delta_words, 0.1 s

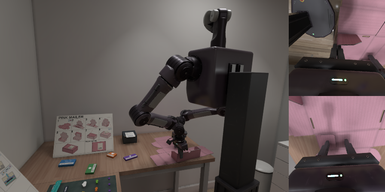R 292 581 1140, 1 100 0, -93 0 -37, 50. L 261 556 941, 14 98 12, -36 -6 93, 2. Base. Camera 602, 0 15 99, 100 -2 0

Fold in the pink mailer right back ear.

R right 10 away 7 tipnear 3 tipright 1 open 22 L right 0 tipaway 0 close 2 B500500500
